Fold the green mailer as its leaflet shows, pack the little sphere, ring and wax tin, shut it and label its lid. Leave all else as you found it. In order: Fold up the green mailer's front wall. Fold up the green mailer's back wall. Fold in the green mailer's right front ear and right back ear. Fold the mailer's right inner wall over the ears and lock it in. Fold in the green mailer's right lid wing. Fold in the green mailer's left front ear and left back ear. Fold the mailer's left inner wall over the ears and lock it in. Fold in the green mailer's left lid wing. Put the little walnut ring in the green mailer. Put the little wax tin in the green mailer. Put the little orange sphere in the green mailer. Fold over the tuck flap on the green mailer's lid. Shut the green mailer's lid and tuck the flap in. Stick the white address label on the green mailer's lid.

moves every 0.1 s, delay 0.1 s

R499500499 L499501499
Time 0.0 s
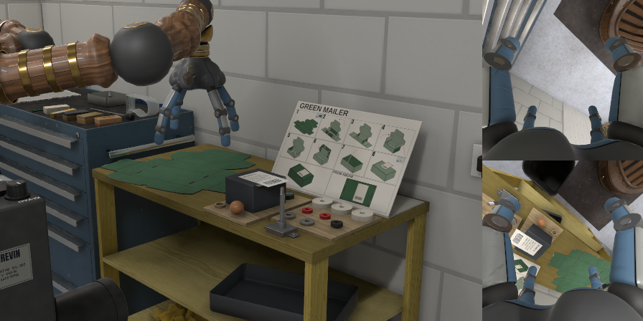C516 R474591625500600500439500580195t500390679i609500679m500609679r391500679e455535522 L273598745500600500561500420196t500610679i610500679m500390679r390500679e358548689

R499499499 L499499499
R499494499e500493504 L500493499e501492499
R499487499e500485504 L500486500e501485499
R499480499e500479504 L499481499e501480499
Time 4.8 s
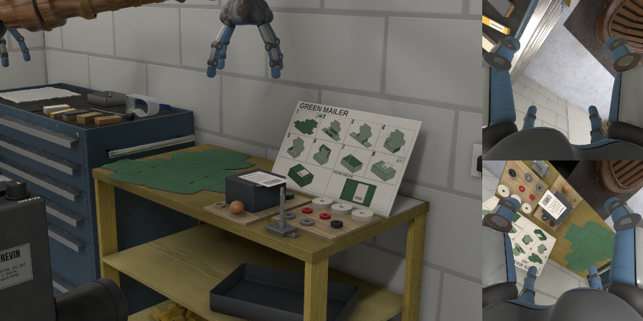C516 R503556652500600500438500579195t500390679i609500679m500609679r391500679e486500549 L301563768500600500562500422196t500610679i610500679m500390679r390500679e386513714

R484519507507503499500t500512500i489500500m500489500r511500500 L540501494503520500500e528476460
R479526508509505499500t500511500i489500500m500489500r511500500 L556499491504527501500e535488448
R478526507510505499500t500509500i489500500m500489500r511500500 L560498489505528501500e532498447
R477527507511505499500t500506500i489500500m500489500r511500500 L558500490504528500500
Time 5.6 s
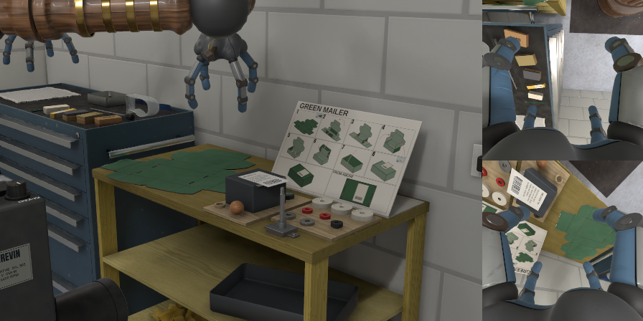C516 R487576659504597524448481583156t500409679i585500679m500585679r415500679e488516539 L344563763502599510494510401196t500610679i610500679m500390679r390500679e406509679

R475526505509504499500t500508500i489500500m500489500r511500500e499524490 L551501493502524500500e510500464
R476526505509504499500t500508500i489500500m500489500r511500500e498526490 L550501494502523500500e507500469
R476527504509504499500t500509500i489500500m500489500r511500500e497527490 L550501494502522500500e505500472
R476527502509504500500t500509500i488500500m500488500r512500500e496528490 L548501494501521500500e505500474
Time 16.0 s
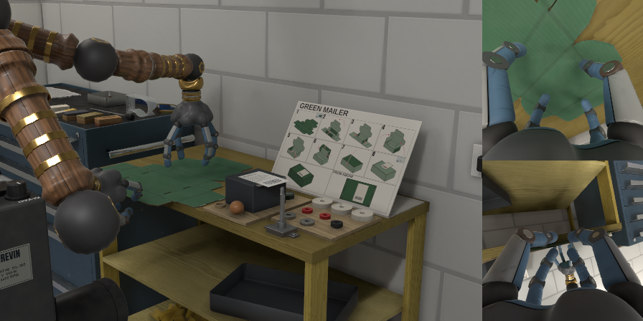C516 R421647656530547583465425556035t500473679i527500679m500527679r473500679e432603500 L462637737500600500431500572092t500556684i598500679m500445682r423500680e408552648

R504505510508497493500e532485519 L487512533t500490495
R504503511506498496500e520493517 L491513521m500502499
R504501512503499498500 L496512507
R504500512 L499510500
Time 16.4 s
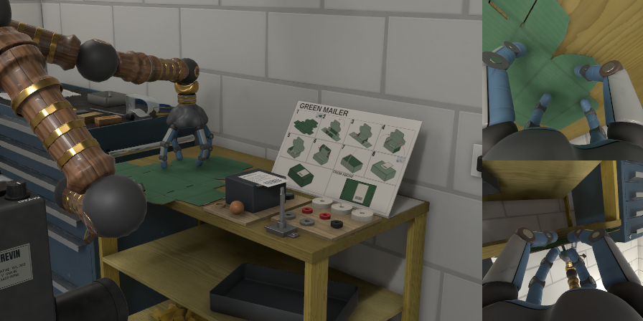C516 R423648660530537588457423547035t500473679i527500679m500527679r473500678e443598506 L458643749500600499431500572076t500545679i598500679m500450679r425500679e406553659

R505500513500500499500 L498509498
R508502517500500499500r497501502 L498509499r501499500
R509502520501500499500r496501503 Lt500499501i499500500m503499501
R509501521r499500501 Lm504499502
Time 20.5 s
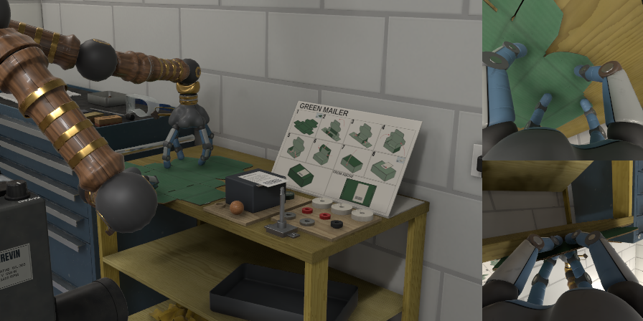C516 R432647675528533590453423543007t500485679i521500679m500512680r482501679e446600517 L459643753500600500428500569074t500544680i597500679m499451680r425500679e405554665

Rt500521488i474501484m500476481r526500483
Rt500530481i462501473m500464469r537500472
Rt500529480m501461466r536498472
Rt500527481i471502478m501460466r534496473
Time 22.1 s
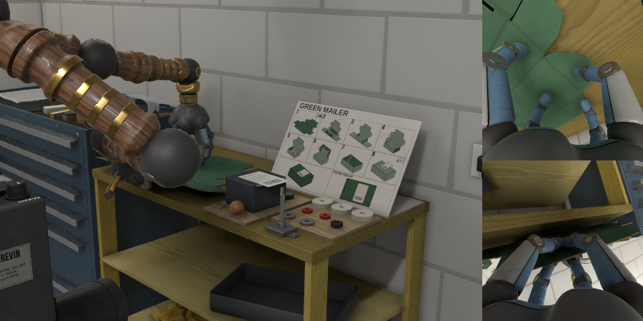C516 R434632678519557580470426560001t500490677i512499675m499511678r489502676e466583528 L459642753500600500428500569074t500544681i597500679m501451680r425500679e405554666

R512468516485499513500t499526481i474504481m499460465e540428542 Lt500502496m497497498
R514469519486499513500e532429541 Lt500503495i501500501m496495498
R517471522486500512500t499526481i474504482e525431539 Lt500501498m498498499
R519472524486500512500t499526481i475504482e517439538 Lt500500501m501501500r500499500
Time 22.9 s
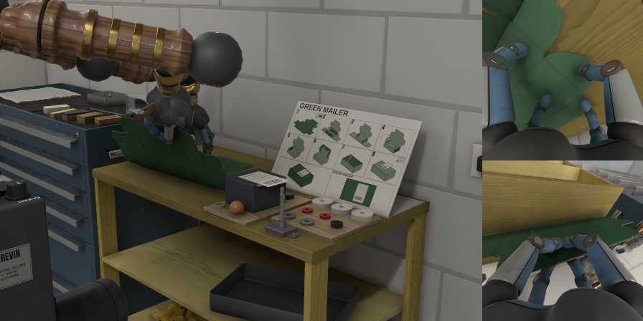C516 R450610694490586550495450586001t500490677i512500674m499511678r489502676e485541557 L459643753500600500428500569077t500546679i597500679m499449678r425500679e405554666

R529490533486500513500t498526481i477503484 Lt500498501i500500499m501502502r501500501
R528494533488500512500t498526481 Li500499498m502503502r502500501
R525499530490499510500t498526481 Lt500497501m503504502
R520502524491499509500t498526481i478503485m500458463e484497548 Li500499500m504504502r501500500
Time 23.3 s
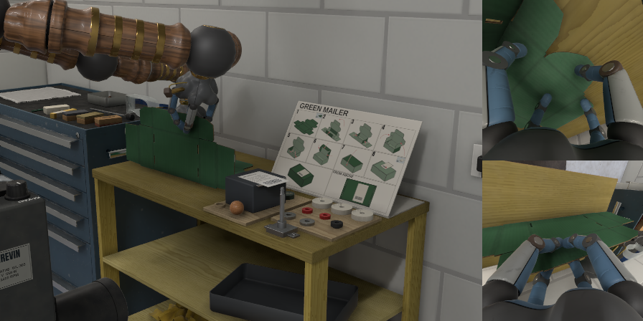C516 R462606706473591532503467594001t500490677i511501674m498511678r489502676e482539577 L459643753500600500428500569076t500546680i597500678m499450679r426500679e405554665

R513504517491500509500t498526481e484495543 Lt500496499i500500501m504504501r499500500
R498502502491500508500t497526481i479502486
R483498486491500508500t497526481
R474499477491500509500t497526481m500458462
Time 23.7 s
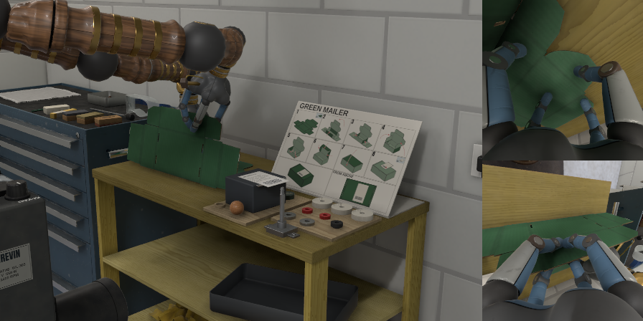C516 R465607709460590519507482598001t500490677i511500674m498511678r489502676e476538592 L459643753501600500428501569071t500543679i597500678m500452680r426500679e405554665

R472503474490500510500t497526481i479503486e499507499 Lt500503500m500497499
R473508475490499510500t497526481e498507500 Lt500505500i500500501m499494498
R475511477491499509500t497527480i477504484m501461468r535497472e498509501 L496505500t500507500m499493498
R480512481492499508500t497527480r535496471 L491493505498501498500t500508500m499494498r500500499
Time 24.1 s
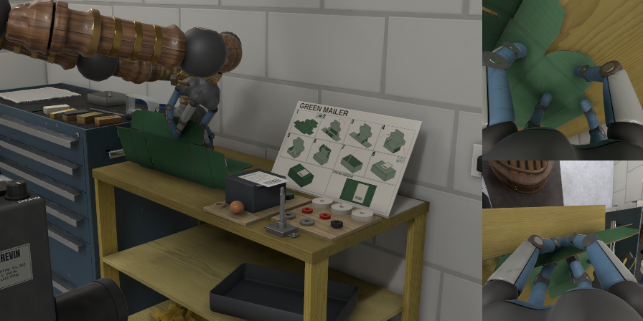C516 R453608698448585508509496600001t500490677i512499675m499511678r489503676e477541590 L459643753501600500428501569075t500544678i598500679m500450679r426500679e405554665

R484511484494499506500t497527480 L485476511495501495500i499501500m500499500r499501499
R487512488496499504500t497527480m501461466 L481464516493500493500t500499500m500503501r499501500
R488513489497499503500t497526480i477505484 L477463517493500493500t500495500e502475521
R492511493t497526480i478505485m501460466 L480475514495500495500i501500500r500500501
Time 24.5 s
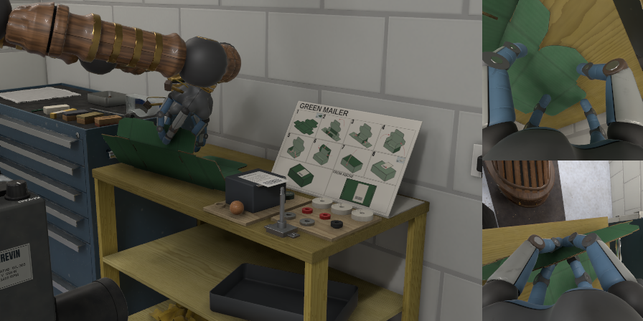C516 R447613692442582502508504600001t500490677i512499675m500511678r489503675e477546587 L453632758509599493429511569082t500549679i597500679m500448678r425500679e406549667

R496506497499500502500t497526480 L490491506t500497500
R499503500499500501500t497526481r535496471
R500502500t497526481
Rt497526481i478505486
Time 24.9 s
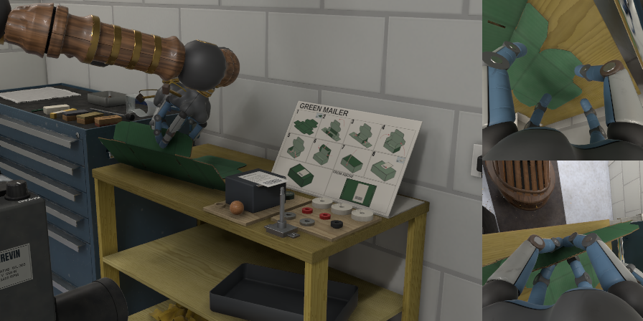C516 R446614690441581500508505600001t500490677i512499675m500511678r489503675e476548586 L450627760512599489429516569076t500545679i598500679m500450679r425500679e406545670

R498500499500500500500t497526481i479505486r535495470
Rt497526481m500460465
R499500500t497526481
R500501500t497526481i479505487
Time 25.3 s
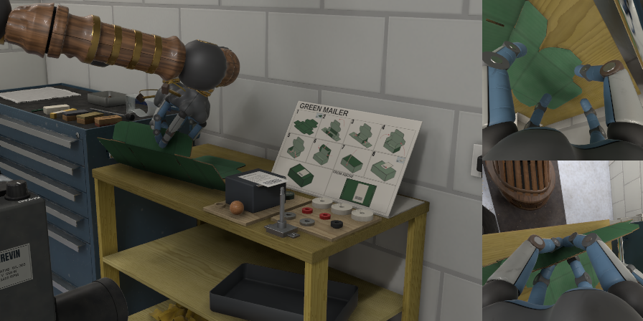C516 R445614690442581501508505600001t500490677i512499675m500511678r489503675e477548586 L450627760511599490429515569076t500545679i598500679m500450679r425500679e406545670

Rt497526481m500459465r536495470
R499502499t497526481i480505487 L497499501
R497506497499500501500t497526481m500459464r536495469 L482492508498500498500
R495512494499500502500t497526481 L465483515496500496500
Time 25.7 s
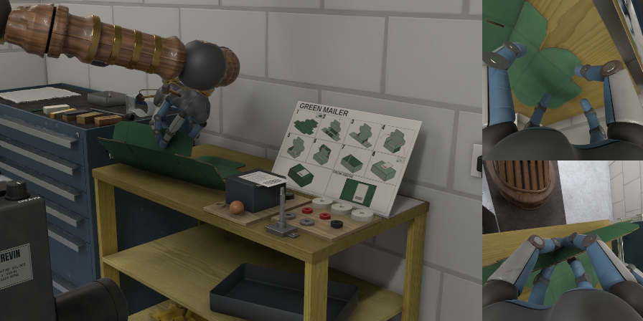C516 R446614690442581501508505600001t500490677i513499676m500511678r489503675e477548586 L449627761512599489430516569076t500545679i598500679m500450679r425500679e406545670

R492515492499500502500t497525482 L456483514495500495500e497491516
R491516491t497525482i480505488m499459464 L457488507496500496500e499491512
R490519490t497525482i481505488 L465494496496500498500
R488523488500500500500t497525481r536495468 L474499487495501500500
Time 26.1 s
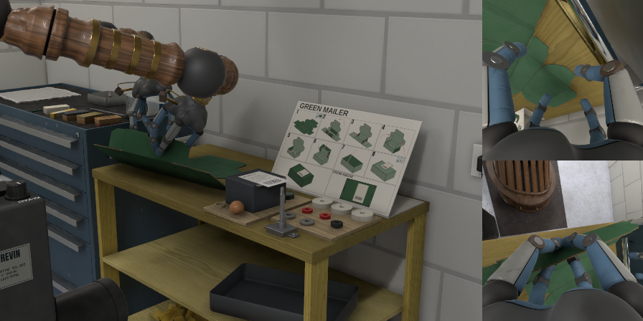C516 R443620687440580500508506599001t500490677i513499676m500510678r489503675e476551584 L431620765518597484431525568076t500545679i598500679m500450679r425500679e406542673

R486526486501501499500t497525481m499459463e499512488 L479502482493501503500
R485528484502501498500t497525482r537494468e500513483 L479504481491501505500
R484529483504502496500t497525482i482505489e501514477 L480506480490501507500
R483528482506502494500t497525482m499458463e502514472 L481508478489501509500e498498510
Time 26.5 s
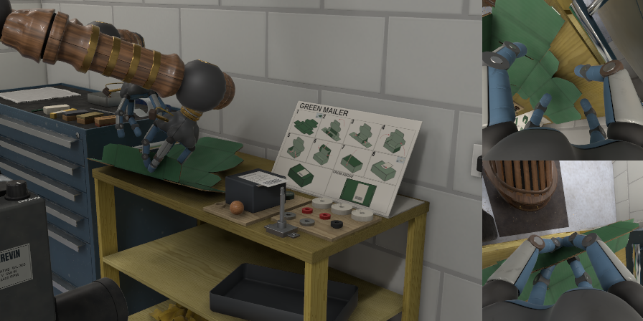C516 R437632681443582503510503599001t500490677i513499676m500510678r489503675e476557577 L422621757514595473430529566076t500545679i598500679m500450679r425500679e406542672

R484519483508502492500t497525482e503508471 L484511475487502512500e498489513
R485510484508502492500t497525482i482506489r537494467e504504472 L486514472486503513500e498486516
R487504487507502492500t497525482m499458462e504500476 L489518469485503514500e497486517
R489502489506502493500t497525482i483506490e503499481 L491521468486503515500e496490519
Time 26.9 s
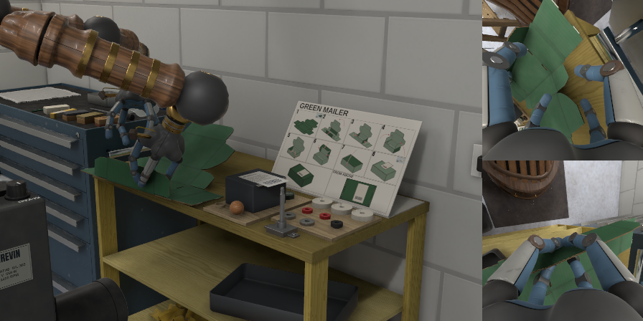C516 R431639674454587515512490599000t500490677i513499676m500510678r489503675e478561563 L414626745497589455427529562076t500545679i598500679m500450679r425500679e406540675

R493500494504501496500t497525482i483505490m499457460r533497474e502498489 L495514478491502510500e496494514
Rt497525482 L498506492496501504500e497498508
Rt497525482
R499501500t497525481m499457459
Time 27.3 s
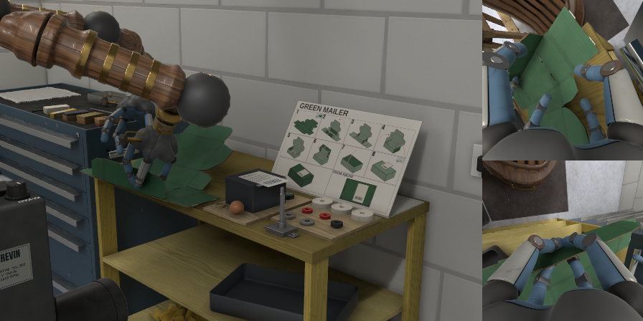C516 R429639672459589520513484598000t500490677i513499676m500510678r489503675e479561557 L412631738485582445425527560076t500545679i598500679m500450679r425500679e405537680

Rt497525482i484505490 L499500499
Rt497525482m499456459 L493504495497494499500e497494510
Rt497525482i484505491 L487507491493488498500e494487519
Rt497525482 L492507491491487495500e492490523
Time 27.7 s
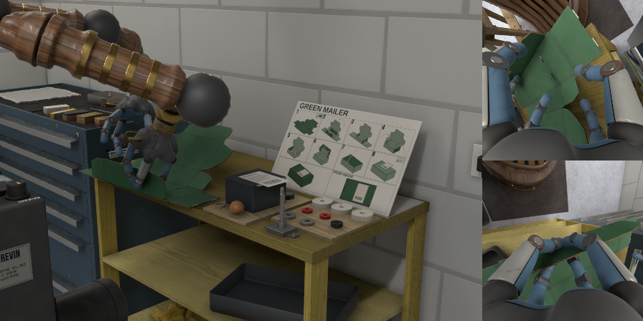C516 R429639672459589520513484598000t500490677i513499675m500510678r489503675e479561557 L411631736490580442422530555076t500545679i598500679m500450679r425500679e405536681

Rt497525482i485505491m498456458 L502506491491489491500
Rt497525482 L509504489489490489500
Rt497525482i485505492 L512503486488489488500
Rt497525482 L512502485489490487500
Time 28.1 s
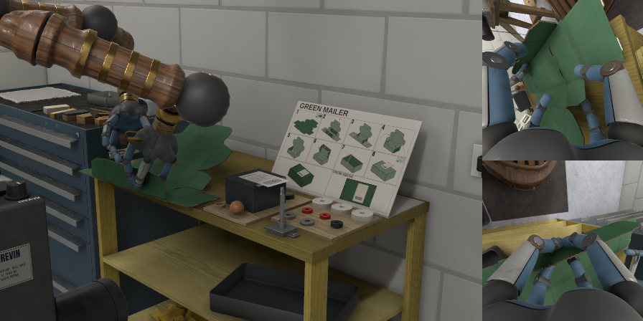C516 R429639672459589520513484598000t500490677i513499676m500510678r489503675e479561557 L414633731510570430419547535076t500545679i598500679m500450679r425500679e402533689

Rt497525482 L511501483491492487500
Rt497525482m498456457 L507500482496494489500e500492503
Rt497525482i486504492 L503498481500495491500e505487494
Rt497525482 L495494480504498492500
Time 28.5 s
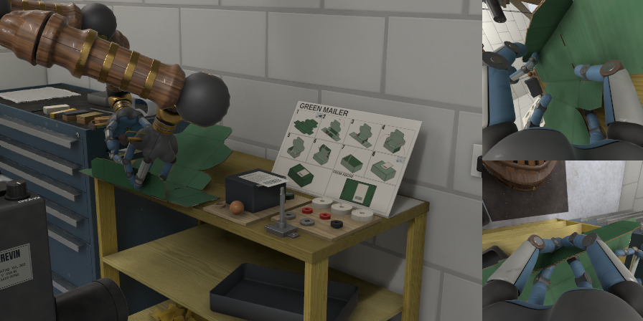C516 R429639673459589520513484598000t500490677i513499676m500510678r489503675e479561557 L419633724530559425426564521076t500545679i598500679m500450679r425500679e400532692

Rt497525482m498455457 L487493480507500493500r500500499
Rt497525482 L485494482509500492500r502499499
Rt497525482 L486499485509501491500r504498499
Rt497525482i487505493 L490504490510501490500r507496499
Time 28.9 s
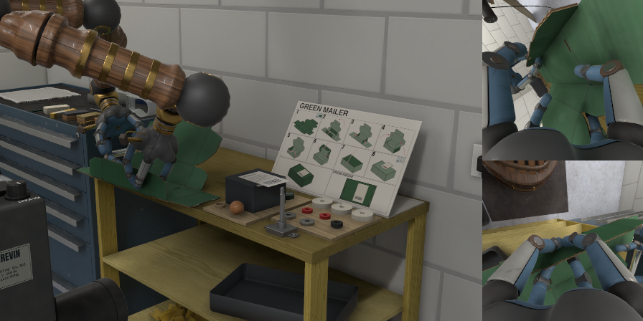C516 R429639672459589520513484598000t500490677i513498676m500510677r489503675e479561557 L414631716539563433434570527076t500545679i598500679m500450679r423501678e405525683

Rt497525482m497455456 L492507492510501490500r510495500
R499501500501500499500t497525482 L494508493510502490500r511495501
R498500499502500497500t497525482 L496509494510503490500i499500500r510496502e504506487
R497500499503501496500t497527479i481504488m500463469 L497509495508503492500r508497502
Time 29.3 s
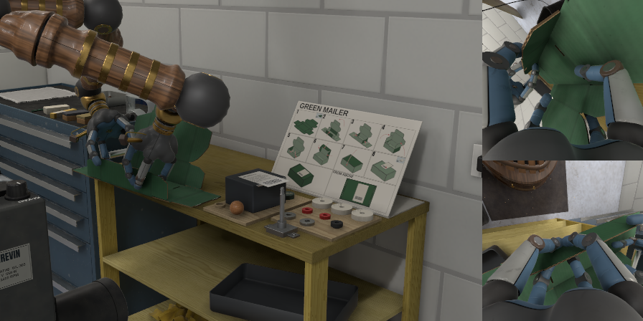C516 R429639672460589521513483598000t500490677i513498676m500510677r489503675e479561557 L412633714548566443446574540076t500545679i598500679m500450679r428499679e407524677

R497501499505501495500t496526481i482505489m502459463 L498508496506502494500r504498502
R497501499506500494500t496526481 L499507497503502496500t500500501r501500501
R496500499505500494500t496526481 L499507497502502498500r498500500
R497499500504500496500t496526481i483505490m501458462 L500505498501501499500t500504503r495501498
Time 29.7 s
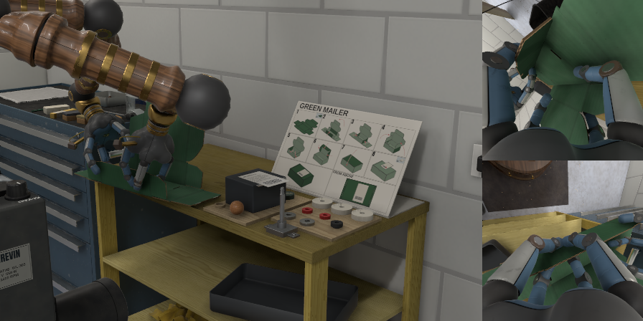C516 R428639671467590527511475596000t500490677i513498675m501510677r490503675e479561553 L411636713552567447452574547073t500542678i597500679m500450679r428499681e408527674

R498500501502500498500t496526481 Lt500507503r493502496
Rt496526481 Lt500511503r494503496
Rt496526481
Rt496526481m501458461
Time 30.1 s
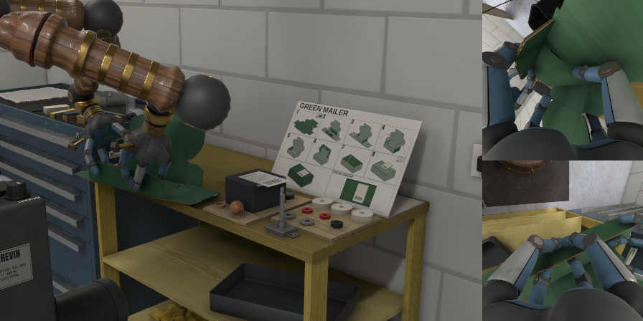C516 R428639671470591529511473596000t500490677i513498676m501510677r489503675e479561552 L411636713553567448453574548072t500541679i597500679m500450679r421502677e408528673

Rt496525481 Lt500504500i493500500r510497502
Rt496525482 Lt500506500i493499500r509495503
Rt496525482i484505491 Lt500508501i492499500
Rt496525482 L499503499t500511502i491499500
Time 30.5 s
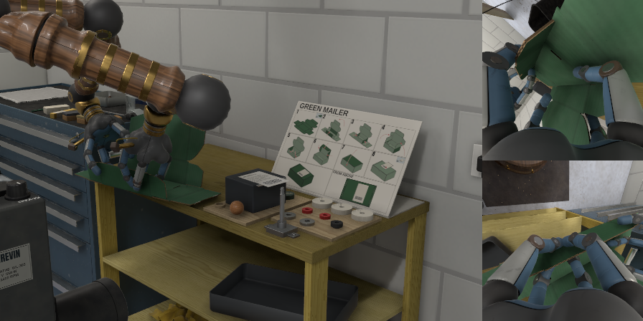C516 R428639671470591529511473596000t500490677i513498676m501510677r490502675e479561552 L411636712553567448453574548072t500542677i593500679m500450679r425501678e408528673

Rt496525482 Lt500513503i489500500
Rt496525482m501457460 Lt500515505i488500501
Rt495525482i484505491m500458461r535497470 Lt500517506i487500501
Rt495524483
